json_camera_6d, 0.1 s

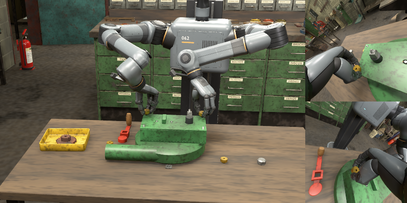R -27 36 1560, 0 93 37, 70 -27 66, 16, tips 17 31 123, 25 65 124, 6 64 124, -14 43 57. L 197 41 1546, 0 93 38, -66 -29 69, 16, tips 17 -31 123, 25 -64 124, 6 -63 124, -14 -43 57. Base. Camera 763, 0 -93 -38
{"right": {"position": [-0.027, 0.036, 1.560], "rotation": [-0.717, -0.261, 0.646, 0.697, -0.268, 0.665], "gripper": 0.016, "thumb": [0.017, 0.031, 0.123], "index": [0.025, 0.065, 0.124], "middle": [0.006, 0.064, 0.124], "ring": [-0.014, 0.043, 0.057]}, "left": {"position": [0.197, 0.041, 1.546], "rotation": [-0.750, 0.248, -0.613, -0.661, -0.288, 0.693], "gripper": 0.016, "thumb": [0.017, -0.031, 0.123], "index": [0.025, -0.064, 0.124], "middle": [0.006, -0.063, 0.124], "ring": [-0.014, -0.043, 0.057]}, "base": [0.000, 0.000, 0.000]}

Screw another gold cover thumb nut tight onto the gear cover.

{"right": {"position": [-0.027, 0.037, 1.561], "rotation": [-0.681, -0.275, 0.679, 0.732, -0.255, 0.632], "gripper": 0.001, "thumb": [0.022, 0.064, 0.108], "index": [0.023, 0.045, 0.116], "middle": [0.006, 0.049, 0.117], "ring": [-0.014, 0.043, 0.057]}, "left": {"position": [0.198, 0.043, 1.547], "rotation": [-0.781, 0.234, -0.578, -0.624, -0.299, 0.722], "gripper": 0.001, "thumb": [0.022, -0.065, 0.108], "index": [0.023, -0.045, 0.117], "middle": [0.006, -0.049, 0.118], "ring": [-0.014, -0.043, 0.057]}, "base": [0.000, 0.000, 0.000]}
